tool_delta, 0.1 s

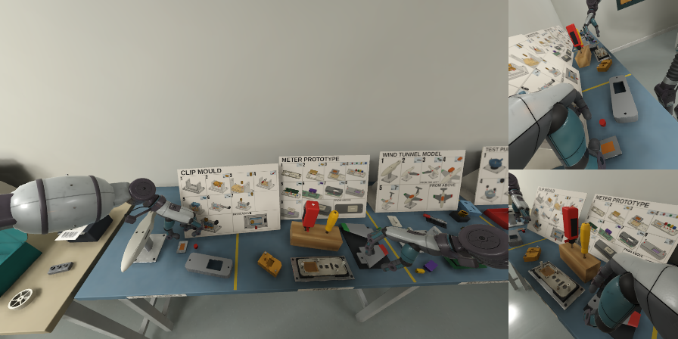R 426 595 276, -38 91 -17, -41 0 91, 34, tips 21 31 153, 30 86 154, 6 86 154. L -275 635 380, 3 98 -19, -98 0 -18, 26, tips 24 -26 133, 25 -91 135, 9 -54 92. Base. Camera 686, 0 61 79, 100 0 0

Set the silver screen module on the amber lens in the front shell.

R500500500500500500499t500500500 L487527511497501510501t500500501m500500500 B500500500
